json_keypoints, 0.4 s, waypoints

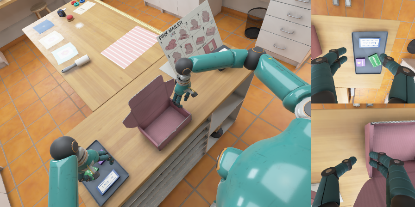R 505 -122 925, 1 11 -99, -1 99 11, 30, tips 0 -25 145, 12 22 146, -12 22 146. L 487 364 1016, -1 1 -100, -1 100 1, 79, tips 0 49 145, 12 -47 147, -12 -47 147. Base. Camera 126 224 1697, 51 -26 -82, -66 -73 -18
{"right": {"points": [504.1, -135.6, 1043.9, 505.5, -147.2, 921.9, 504.9, -97.7, 927.4], "thumb": [0.0, -24.7, 145.3], "index": [11.5, 22.1, 146.1], "middle": [-11.5, 22.3, 146.4]}, "left": {"points": [487.7, 363.1, 1136.3, 486.2, 413.2, 1016.5, 487.4, 314.2, 1016.0], "thumb": [0.0, 49.0, 145.4], "index": [11.5, -47.2, 146.7], "middle": [-11.5, -47.0, 146.8]}, "base": [0.0, 0.0, 0.000]}

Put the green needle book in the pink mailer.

{"right": {"points": [502.6, -137.1, 1048.7, 503.1, -156.1, 926.5, 502.5, -96.4, 931.9], "thumb": [0.0, -24.8, 145.3], "index": [11.5, 34.0, 150.0], "middle": [-11.5, 33.4, 149.4]}, "left": {"points": [496.3, 368.5, 1131.2, 498.7, 426.6, 1011.5, 492.1, 312.0, 1010.8], "thumb": [0.0, 59.5, 145.4], "index": [11.5, -58.2, 146.7], "middle": [-11.5, -58.0, 146.8]}, "base": [0.0, 0.1, 0.000]}
